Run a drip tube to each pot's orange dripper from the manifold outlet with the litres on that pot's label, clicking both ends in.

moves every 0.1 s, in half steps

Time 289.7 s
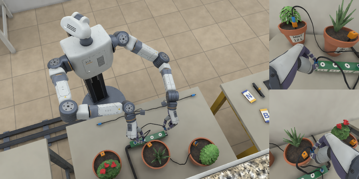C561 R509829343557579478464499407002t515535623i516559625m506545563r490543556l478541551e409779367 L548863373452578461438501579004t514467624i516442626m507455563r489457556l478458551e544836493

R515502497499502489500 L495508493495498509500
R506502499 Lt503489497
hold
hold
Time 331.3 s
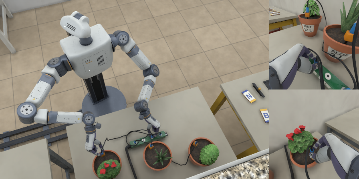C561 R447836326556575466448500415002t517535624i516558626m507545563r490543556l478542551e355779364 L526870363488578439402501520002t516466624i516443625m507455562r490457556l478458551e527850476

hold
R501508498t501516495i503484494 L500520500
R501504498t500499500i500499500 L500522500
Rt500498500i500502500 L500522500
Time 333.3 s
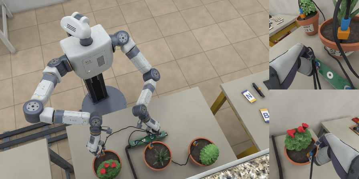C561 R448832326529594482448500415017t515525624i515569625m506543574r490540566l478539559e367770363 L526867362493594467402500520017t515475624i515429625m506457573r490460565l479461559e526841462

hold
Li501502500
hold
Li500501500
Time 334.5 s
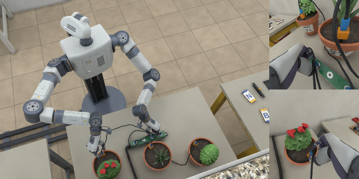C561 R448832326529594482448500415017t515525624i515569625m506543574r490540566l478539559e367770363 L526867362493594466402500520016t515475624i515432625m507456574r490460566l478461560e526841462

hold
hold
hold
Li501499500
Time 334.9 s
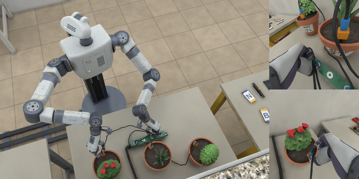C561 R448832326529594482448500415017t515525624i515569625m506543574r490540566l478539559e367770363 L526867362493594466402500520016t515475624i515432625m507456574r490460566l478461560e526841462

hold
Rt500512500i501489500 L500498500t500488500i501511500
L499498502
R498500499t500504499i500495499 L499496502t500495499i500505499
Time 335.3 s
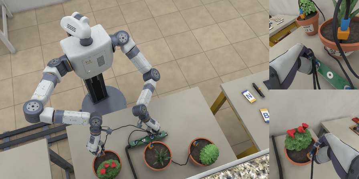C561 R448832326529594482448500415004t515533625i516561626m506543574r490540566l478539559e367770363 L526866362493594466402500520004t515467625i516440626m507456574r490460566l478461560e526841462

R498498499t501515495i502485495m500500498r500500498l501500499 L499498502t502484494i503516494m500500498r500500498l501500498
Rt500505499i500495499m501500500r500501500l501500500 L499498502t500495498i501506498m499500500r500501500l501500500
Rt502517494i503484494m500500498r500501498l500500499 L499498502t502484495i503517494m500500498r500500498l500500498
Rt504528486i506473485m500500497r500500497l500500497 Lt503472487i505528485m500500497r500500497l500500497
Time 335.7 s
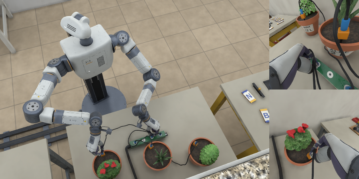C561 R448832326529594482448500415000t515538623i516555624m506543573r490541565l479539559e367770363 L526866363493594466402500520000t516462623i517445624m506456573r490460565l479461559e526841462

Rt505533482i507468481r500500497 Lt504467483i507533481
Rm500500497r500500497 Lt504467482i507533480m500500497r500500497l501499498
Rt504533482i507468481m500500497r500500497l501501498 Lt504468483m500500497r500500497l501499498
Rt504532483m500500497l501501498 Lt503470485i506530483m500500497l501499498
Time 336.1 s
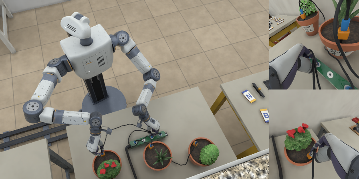C561 R448832326529594482448500415000t516539623i516555624m506544570r490541561l479539556e367770363 L526866363493594466402500520000t516461623i516445624m506456569r490460561l479460555e526841462

Rt504530485i507469483m500500497r500500497l501501498 L500500500t503474488i506527486m500500497r500499497l500500498
R499502502t503528486i506472485m500500497l500500498 Lt502478490i504524489m500500497l500500498
Rt503526488i505474487m500500497r500501497l500500498 L501502498t502481492i504520491m500500497r500499498l500500498
R499506502t502522491i504477490m500500497 L501506496t501485494i503517493m500500497r500499498l500499498
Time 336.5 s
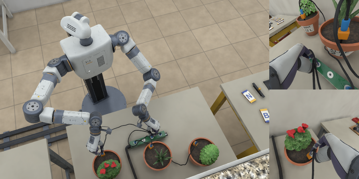C561 R448832326529594482448500415000t516539623i516555625m506544565r490541558l479540553e366770363 L526866363493594466402500520000t516461623i517446625m506456565r490459558l479460552e526841462

R499510502t502519492i504480491l500501499 L501510496t501489496i502512495m500499498
R500512500t501517494i503482493m500501498r499501499l500501499 L501512498t500491498i501509497m500499498r499499499
R500514500t501513496i502487495 L501514498t500492498r499499499
R501514498t500511497i500489496r499501499l500501499 L501516498t501488496i502512496
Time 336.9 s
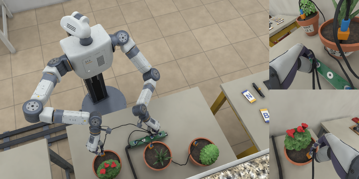C561 R448832326530594481448500415000t517539624i521555625m506545563r490542556l478541551e366770363 L526866362493594466402500520000t516462624i516446625m507455563r490458556l478459551e526841462

Rt499508498i497492497r500501499 Lt501489496i502511496
Rt501505499i500494498r500501500 Lt500491497i501508497r500499500
Rt501504499i500495499m500500501r500500501l500499501 Lt500493498i501507498
Rt501503499i500497499m500499503r500500502l501499502 Li501506498m500500501
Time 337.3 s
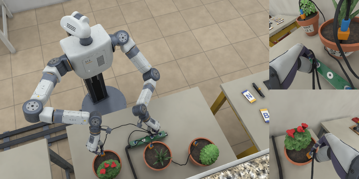C561 R448832326530594481448499415000t515538624i517555625m506545563r490543556l478542551e366770363 L526866362493594465402500520000t516463624i516446625m507455562r490457556l478459551e526842462

Rt501503499m500499504r500499503l501499503 Lt500491497i501508497
Rt501503499i500498499m500499504r500499504l501499503 Lt500492498i501507498
R501514496t501502500m500500504l500499503 L501516498t500493498i501506498
R502520497t501504499i501497499r500499503 L501522498t500491497i501508497
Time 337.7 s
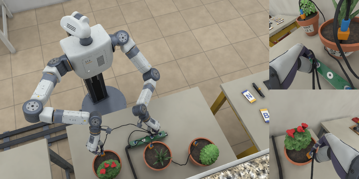C561 R448832326530594481448499415000t515537624i516555625m506544568r490541560l479540555e366770363 L526866362493594465402500520000t516463624i516446625m507455563r490457556l478459551e526842462

R504524495t501508498i501493498m500500501r500500501 L501530498t500492498i501507498
R505528497m500500498r500501498l501501498 L500536497t500493498i501506498
R505532494t501509497i501492498m500500497r500500497 L500540497t500490497i501508497
R506532492t501508498i501494498m500500497r500501497 L499540494t500490497
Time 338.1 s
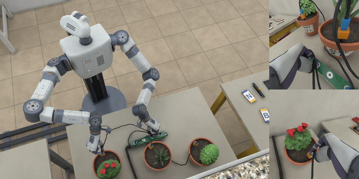C561 R448833326530593480448499415000t515537624i517554625m506544567r490542560l479541554e367771363 L526867362494593464402501520000t516464624i517447624m507455563r490457556l478459551e526842462

Rt500506498i500496499l500500499 L499540494
Rt500505499i500497499 L501538496t500487496i502509497
R501526496t500503499i500498499m500500501r500500501l500499501e503500500 L502536497t500485495i502511496m500500499
R501516496m500500503r500499502l500499502 L504522498t500484495i502512496
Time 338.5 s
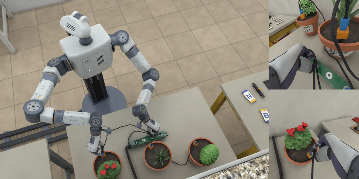C561 R449833325530593480448499415000t516538624i517555625m506544566r490542558l478541553e367771363 L526867362494593464402501520000t517464624i517448624m507455563r490457556l478459551e526842462

R502508497t500502500i500498500m500500503r500499503 L503510500i501511496
R503506500t500504499i500496499m500500503r500499503l501500502 L501508498t500486495i501510496
R502506501t500508497i501491497m500500501r500500501l501500500 Lt500488496i501507497
Rt500506498i501493498m500500498r500501498l500501499 Lt500491497i501504498
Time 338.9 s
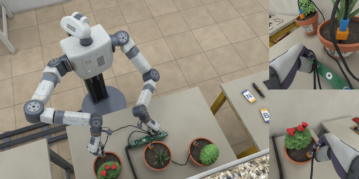C561 R449833325530594481448499415000t516539624i517556626m506544569r490541562l479540555e368770363 L526867361493594466402500520000t516464624i517448624m507455562r490457556l478459551e526842461

Rt499504499i500494499 Lt499493498i500503499m500500501l500500501
Rt500502500i500495499m500500499r500500499 Li500503499m500501502r500501501
Ri500495498m500500501r500499501l501499501 Lt500490497i501507498
Rt499501500i500494498m500500502r500499502 Lt500489497
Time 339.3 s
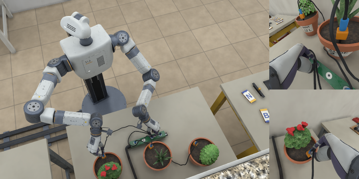C561 R449833325530594481448499415000t516540624i516557626m506544568r490541560l478540554e368770363 L526867361493594466402500520000t516464624i516447625m507456564r490458557l478459552e525842461

Rm500500502l501499502 Lt500490497m500499499r500499499
Rt499496501i499501500m500500505r500499505l500499504 L502510501t500491498i501506498l501500499
Ri500501500m500500505 Lt500493498i501504499l501500500
Rt500497500i500501500m500499503r500500502l500500502 Lt499495498i500503499m500501501r500501501
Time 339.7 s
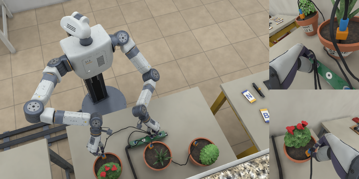C561 R449833325529594482448500415000t515538625i516557626m506544573r490540565l479539558e367770363 L526867361493594466402500520000t516464625i517447625m507455563r490457556l478459551e526842461

Rm500500502r500500501l500500501 Lt499496499i500502500m500501503r500501502l500501502
Lm500501504r500501503l500501503
Lt499497500i500501500m500500504r500501503
Lm500500503r500501503l501501503
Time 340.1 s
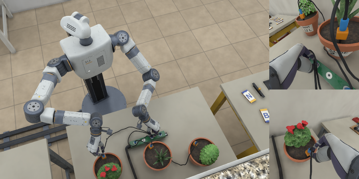C561 R449833325529594482448500415000t515537624i516557626m506544575r490540566l479539559e368770363 L526867361493594466402500520000t516464625i516446625m507456567r490458560l478460554e526842461

Lm500500503r500501503
Ri500499499
Lm500500502r500500502l500500501
R501500498t500497500i499502499 L502508501l500500501
R501498498t500487500i499514499 L500504500t499499499i500499500m500500502l500500501
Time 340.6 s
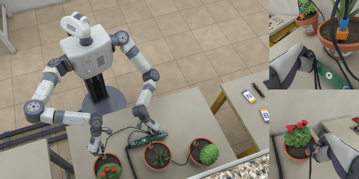C561 R449834325529594482448500415000t515536624i516557625m506544575r490540566l479539559e368770363 L526867361493594466402500520000t516464625i516446625m507456571r490459563l479461557e526842461

R501496498i499516499 L500502500t499505499i499492500m500500502r500500502l500500502
R498494499i499510500 L500500500t500510499i499486500m500500503
R496492502i500502501 L502496501t500511500i499486500r500500502l500500502
R489486507i500498501 L502488507i499489500
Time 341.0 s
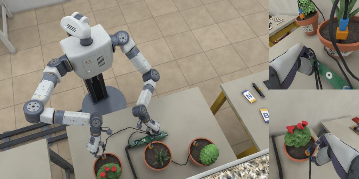C561 R448833325529594482448500415018t515525624i515571625m507544575r490540566l479539559e367770363 L526867361493594467402500520013t515473624i515434625m507456574r490459565l478461559e525842461

R484480510 L504482514i500493500
R481478511 L504478518t500501500i500496500e517492511
R483478512 L504478521i500498500
R487484507 L504480518
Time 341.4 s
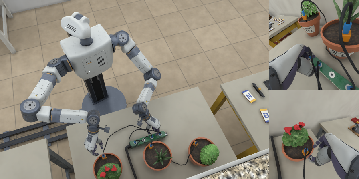C561 R445829327529594482448500415018t515524624i515570625m507544575r490540566l479539559e363769364 L526863365493594466402500520019t515476624i515428625m507456574r490459566l478461560e528841463

R493490505 L502486514t500495499i500502499
R496496502 L501492508t501486497i501512498m500500497r500500498l501500498
Lt502479494i503520495r500500497
Lt502482494i503518495m500500497r500500497l501500497
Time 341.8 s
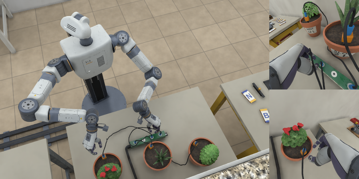C561 R444827328529594482448500415018t515524624i515570625m507544575r490540566l479539559e362768364 L527861367493594466402500520000t516463621i516440623m507456572r490459564l479461558e529840464

Lt501491498i501508498m500500497r500500497
Lt499501501i499498501m500500497r500500497l501500498
Lt499504502i499496502m500500497r500500497l500500498
Lt499505502i499496502m500500497r500500497l500500498
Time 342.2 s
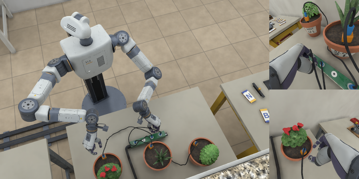C561 R444827328529594482448500415018t515524624i515570625m507544575r490540566l479539559e362768364 L527861367493594466402500520000t516459621i517444622m507456568r490459561l479461555e529840464

Lt499505502i499495502m500500497l500500498
Lr500499499l500499499
Lt500502502m500500501r500499500l500499500
Lt500502501r500499501
R496502505500496497500 Lt500505501i499496501m500501503r500500502l500500502
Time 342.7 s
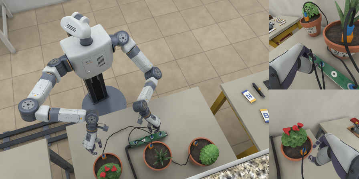C561 R444827328529594482448500415018t515524624i515570625m507544575r490540566l479539559e362768364 L527861367493594466402500520002t515464624i516439624m507456567r490459559l479460554e529840464

R489504511498492493500 Lt500511501i499491501m499500505r500501504l500500503
R478510518496488486500e446510511 Lt500513501i499490501m499500505r499500504l500500503
R472520526493484479500 Lt500510500m500500505r499500503l500500503
R470534535493480477500 Li500495500m500500502r500500502
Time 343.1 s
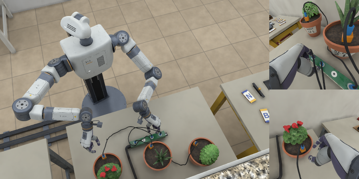C561 R441829331538591482455502411018t515524624i515570625m507544575r490540566l479539559e353770366 L527861367493594466402500520019t515477625i515429626m506457573r490459564l478460557e529840464

R469552542493478474500 Lm500500502r500500502
R473566545492476471500 Ll500501501
R477576545491474470500 Lr500501501
R481580546492474471500 Ll501501501
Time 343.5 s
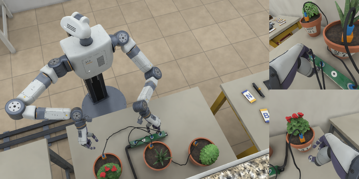C561 R436843341560579486472503404018t515524624i515570625m507544575r490540566l479539559e336782371 L527861367493594466402500520022t515479624i515427625m506457575r490460566l478461559e529840464

R485582544492476471500
R487576539492476471500
R490570533491476473500
R490558525493478474500e465546531 Li499500500
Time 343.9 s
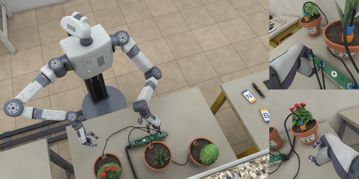C561 R434857349575566493489502401018t515524624i515570625m507544575r490540566l479539559e326793378 L527861367493594466402500520022t515479624i515427625m506457575r490460566l479461560e529840464

R492546519493482477500e472540526 Li499501500
R494530513494488485500e482532519
R499518507496492492500 Li500501500
R500508503498496496500
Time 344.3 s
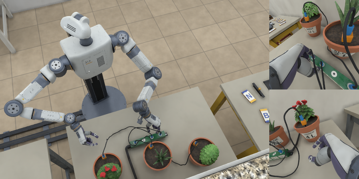C561 R434862352582558498497500400018t515524624i515570625m507544575r490540566l479539559e322799381 L527861367493594466402500520022t515479624i515427625m506457574r490460566l479461560e529840464

hold
hold
R501494496500502503500 Lt500498500i500503500
R503488490502506507500 Lt501495499i501506499m500500499
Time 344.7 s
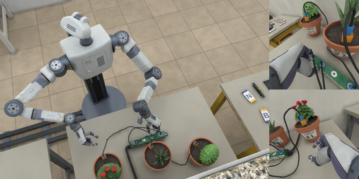C561 R434862351581558497497500400018t515524624i515570625m507544575r490540566l479539559e322799382 L527861367493594466402500520020t515478624i515429625m506457574r490460566l479461560e529840464

R509478482503512512500 Lt501486497i502514497m500500497r500499498l500500498
R513468474506516518500 Lt502479495i503520494r500500497
R514456466507520523500 Lt501481495i502518494m500500497r500500497l501500497
R515446458509522527500 Lt501491498i501508498m500500497r500500497
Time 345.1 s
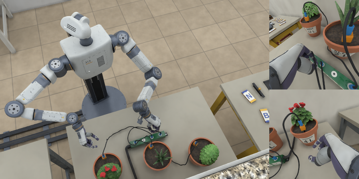C561 R435855345572568491485503401018t515524624i515570625m507544575r490540566l479539559e326796378 L527861367493594467402500520000t516459620i517448620m506457571r490460563l479461557e529840464

R519438454508524529500 Lt500500501i500499502m500500497r500500497l501499497
R520430449508524529500e559452460 Lt499503502i499497503m500500497r500500497e498500499
R518428448508524529500 Lt499503502i499497502m500500497r500500497l500500498
R517428450509524530500 Lm500500497l500500498
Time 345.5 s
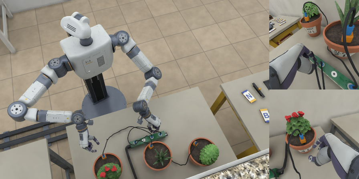C561 R438844336558580485470503405018t515524624i515570625m507544575r490540566l479539559e337788370 L527861367493594467402500520000t516462622i517445623m506456567r490460560l479460554e529840464

R519432454511526529500 Lt500502501i500498501m500499498r500499499l500499499
R523438457509524527500 Lt500502501m500499500r500498500l500499500
R526454464507522526500e581458475 Li500498501m500500502r500499502l500500502
R525468471507520523500e579462481 Lm500501503
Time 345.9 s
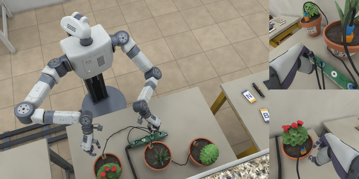C561 R442831327536591482453502412018t515524624i515570625m507544575r490540566l479539559e352779365 L527861367493594467402500520000t515464623i517443624m507456567r490459560l479460554e529840464

R520480480505514517500 Lm500501503r500500503l500501502
R514490488504508511500 Lt500501500i499499500m500500503l500501502
R507496495501504506500 Lr500500502
Lm500500502l501500502
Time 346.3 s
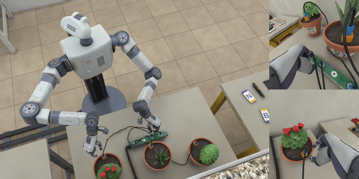C561 R444829325529594482448500414018t515524624i515570625m507544575r490540566l479539559e361775363 L527861367493594466402500520001t515465624i516442625m507456570r490459563l478461557e529841464

Lr500501501
hold
Lm500500501r500500501
hold
R502502497 L500504497i500499501
R507504495 L499506494
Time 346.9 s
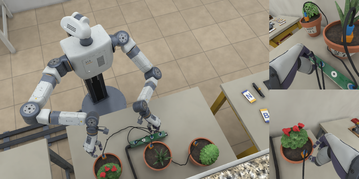C561 R445829325529594482448500415018t515524624i515570625m507544575r490540566l479539559e361776363 L527861366493594466402500520002t515465623i516441625m507457572r491459564l479461558e529841464

R512506494 L497512490
R516506492 L497514488
R519508492 L497518488
R519508492 L497516488
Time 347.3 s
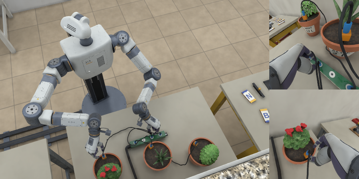C561 R448831323529594482448500414018t515524624i515570625m507544575r490540566l479539559e364776362 L526864364493594467402500520002t515465623i516441625m507457572r491459564l479461558e528841463

R518510494 L497516488
R513506493 L499512489
R509504495 L498510493
R505502497 L498506496
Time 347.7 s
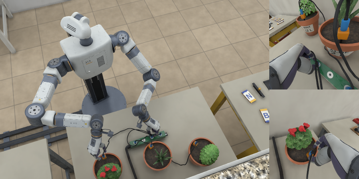C561 R450832322529594482448500414018t515524624i515570625m507544575r490540566l479539559e367777362 L526866362493594467402500520002t515465623i516441625m507457572r491459564l479461558e526842462

hold
hold
hold
Rt500511500i500489500 L500498497t500492498i501509497
R500498500 Lt502480493i504521491m500500498r499500498l500500499
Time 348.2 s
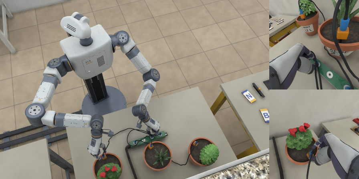C561 R450832322529594482448500414010t515529624i515564626m507544575r490540566l479539559e368777362 L526866362493594467402500520000t515463623i517445624m507457572r491459564l479461558e526842462

Rt500511500i501489500 L500498497t504468485i506530483m500500497r499500497l500500498
Rt501509497i502491497m500500499r500500499l500500499 Lm500500497
Rt500502500i500498500r499500500l501500500 Lm500500497r500500497l501500498
Rt501508497i502491497r500500499 Lt505482492i503520489m500500497l501499498
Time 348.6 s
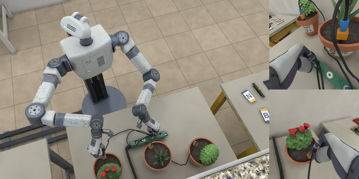C561 R450832322529594482448500414000t515537624i516556625m507544574r490540565l479539559e368777362 L526866362493594467402500520000t509450618i518454621m507457568r490459560l479460555e526842461

Rt501507498i501492498m500500498r500501498l500501499 Lt507490496i502513494m500500497r500499497l500499498
Rt501508498i501491497m500500497l500500498 Lt507511506i498489505m500500507r500500506l500501505
Rt500504499i500495499m500500497r500500497l500500498 Lt507512506i498488505m500500507r500501506l500501505
Rr500500498l500500498 Li498487505
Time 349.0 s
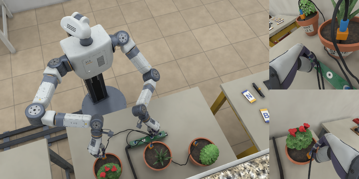C561 R450832322529594482448500414000t515538624i516555625m507544571r490540563l479539557e368777362 L526866362493594466402500520000t511459623i517446625m507457573r490460565l479461559e526842461

Ri501494498 Li498489503m499500502r500500502l500500501
Rt500506498m500500499 Lt503503501
R500502500 L501502498t502502500m500500501
Rm500500499r500501499
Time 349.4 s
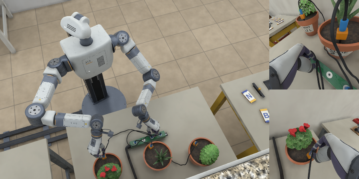C561 R450832322529594482448500414000t515537624i516554625m507544570r490541562l478539556e368777362 L526866362493594466402500520000t515463624i516440626m506457574r490460566l478461559e526842461

R500500500m500500498l500501499 L500500500i499500500
Li500501500
Rr500500499
Rm500500499l501500499 Li500502500
R500502500 L500502500t500499500i500502500
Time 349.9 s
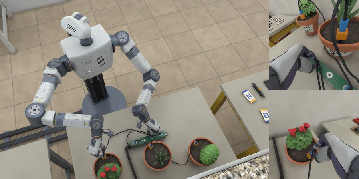C561 R450832322529594482448500414000t515537624i516554625m507544568r490541560l479540555e368777362 L526866362493594466402500520000t515464624i516441626m506457575r490460566l478461559e526842461

R500504500r499500499 L500504500i500502499
R500508500m500500499l500500499 L501508498i500502499
R500514500 L503512500
R498516499i501493498 L503514500t499499500
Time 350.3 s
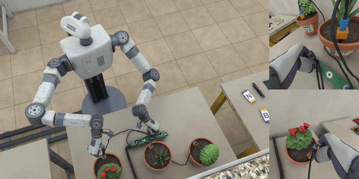C561 R450832322529594481448499414000t515538624i516554625m507544567r490541560l478540554e368777361 L526867362493594466402500520000t516464624i516443626m506457575r490460566l478461559e526842461

R498518499t500508498i501492498r500501499 L503514500i500502500
R500518497i501491497 L501514498
Rt501510497i502490496
Rt501512496i502489496m500500499r500500499l500501499
